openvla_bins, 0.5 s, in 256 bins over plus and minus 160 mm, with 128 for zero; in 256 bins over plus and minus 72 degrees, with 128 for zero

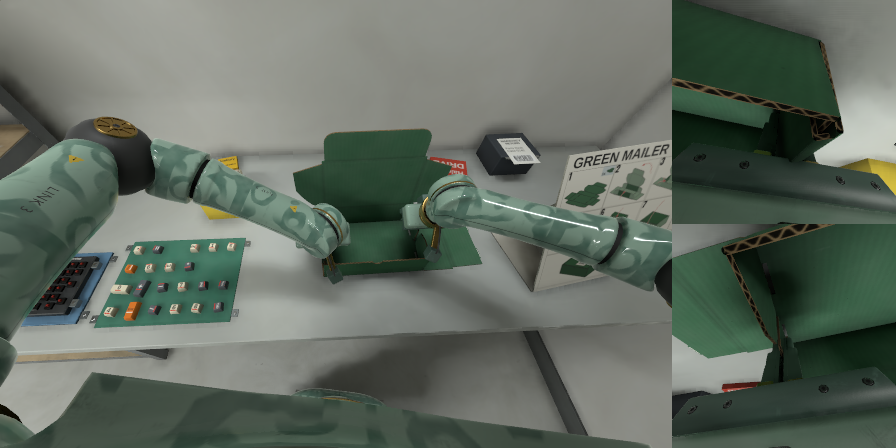R 195 1 639, -3 18 98, -100 6 -4, 2. L -30 37 640, -2 12 99, -100 7 -3, 16. Base. Head 6 54. Camera 560, 0 -59 -81

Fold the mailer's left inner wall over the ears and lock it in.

128 128 128 128 128 128 0 128 127 128 128 128 128 38 128 128 128 128 128
